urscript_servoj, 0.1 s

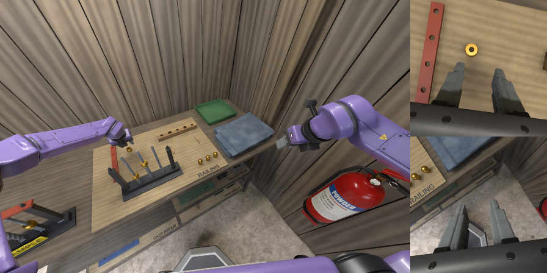R joints 158 89 47 134 56 108 11, 423 -318 315, 43 0 -90, 0 -100 0, 32. L joints 113 44 43 80 73 57 47, 656 376 122, 40 18 -90, 41 -91 0, 41. Torso joints 817. Base. Head -5 46. Camera 131 -7 684, 69 -6 -72, -9 -100 0
servoj([2.7510, 1.5500, 0.8202, 2.3464, 0.9690, 1.8860, 0.1916]) # right
rq_move(169) # right
servoj([1.9681, 0.7766, 0.7429, 1.4011, 1.2663, 0.9905, 0.8200]) # left
rq_move(143) # left
set_torso([0.817])
set_base([0.000, 0.000, 0.0000])
set_head([-0.0862, 0.8018])

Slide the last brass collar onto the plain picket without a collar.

servoj([2.7512, 1.5512, 0.8203, 2.3467, 0.9683, 1.8875, 0.1902]) # right
servoj([1.8126, 0.7236, 0.7906, 1.1792, 1.3516, 0.9039, 0.7168]) # left
set_base([0.000, 0.000, -0.0002])
